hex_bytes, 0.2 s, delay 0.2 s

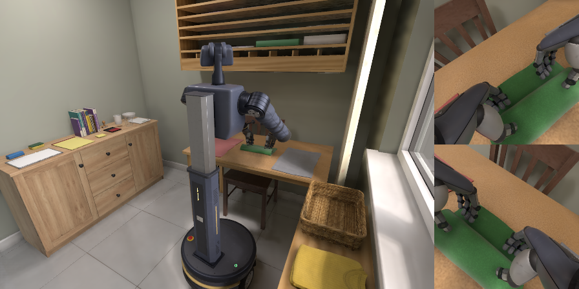R 368 706 1613, -35 92 -20, 31 32 90, 36, tips 15 20 124, 21 71 126, 4 71 126, -13 74 123, -28 74 110. L 251 704 1681, 1 92 -40, -62 -31 -72, 37, tips 15 -21 124, 21 -73 126, 4 -71 125, -13 -72 122, -28 -73 110. Base. Camera 788, -1 39 92, 100 3 0

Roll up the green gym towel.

80F8047DE6FC7C87C99188038117FB80080080080080080080080080080080080080E7FB7E09027DC83B93880080080080280E7FE800800800800800800800800800800800800
